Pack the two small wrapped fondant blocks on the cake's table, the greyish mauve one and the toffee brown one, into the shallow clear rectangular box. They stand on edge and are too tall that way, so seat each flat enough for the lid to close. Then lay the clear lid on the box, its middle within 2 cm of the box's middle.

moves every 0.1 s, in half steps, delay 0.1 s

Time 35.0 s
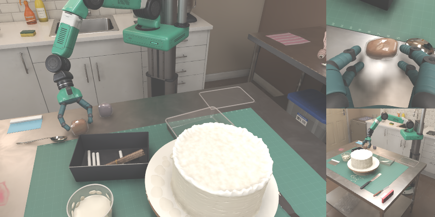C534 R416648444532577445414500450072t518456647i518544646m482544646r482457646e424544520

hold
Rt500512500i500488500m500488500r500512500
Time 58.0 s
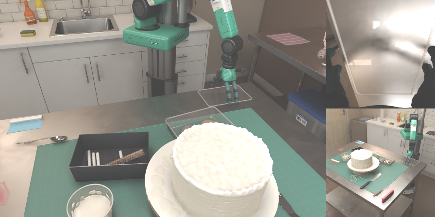C534 R574655509499600502527502404126t518411637i518590636m482590636r482412638e544529536

R483506563494500499500
R484508561493500496500r500499499
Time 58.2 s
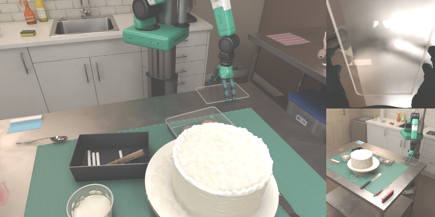C534 R572655517500600499527499404126t518411637i518590636m482590636r482411637e545526540

R484508555493500496500
R489508546495500497500
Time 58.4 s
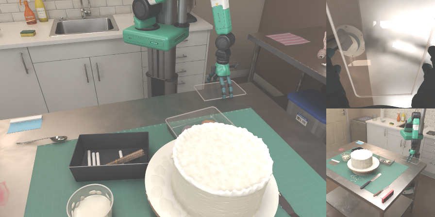C534 R571656523501600496527496404126t518410637i518590636m482590636r482411637e546524543

R492506530497500496500i500498502
Rm500498502
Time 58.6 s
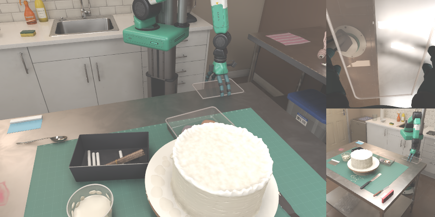C534 R570657527502600494527493404126t518410637i518591636m482591636r482411637e547523546

R498502504i500497502m500497502
hold
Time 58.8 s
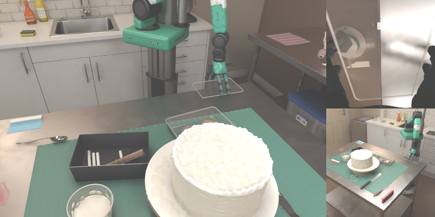C534 R569657528503600493527493404126t518410637i518591637m482591636r482411637e547523546

hold
Ri500497501m500497502
R498502499
R498504495497500501500m500496502
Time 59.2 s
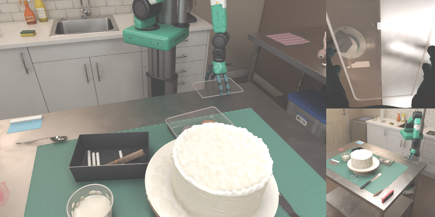C534 R569657528503600493527493404126t518410637i518590637m482590636r482411637e548523546

R501506489493500501500
R503510486493500496500m500497501
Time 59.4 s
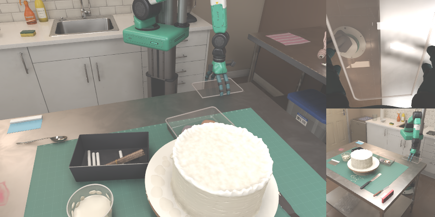C534 R569657527503600493527492404126t518410637i518589637m482589637r482411637e548523546

R505512485495500493500
R503512486498500490500
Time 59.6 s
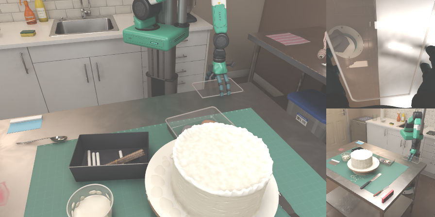C534 R570657526504599489527489404126t518410637i518588637m482587638r482411637e548523546

R500510491502500492500m500499500
R498510495503500495500i500501500m500500501
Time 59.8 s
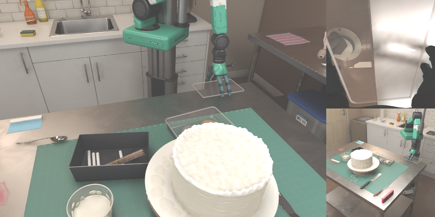C534 R571658524507599488527487405126t518410637i518588637m482588637r482410636e548524545

Rm500500501
Rm500500501
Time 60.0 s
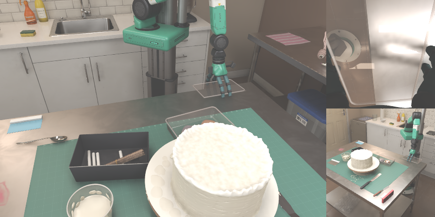C534 R571658523509599488526486404126t518410637i518588637m482588637r482410636e547524544

Rt500508505i500494504m500494504r500506504
Rt500514509i500488508m500487509r500512508
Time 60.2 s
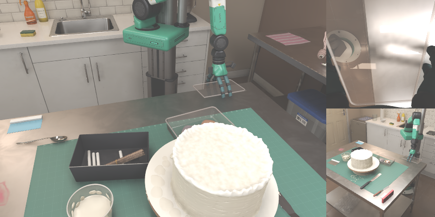C534 R571658523509599488526486404126t518410637i518589637m482590636r482410636e547524544

Ri500488508
Rt500500499i500497501m500497501r500500499
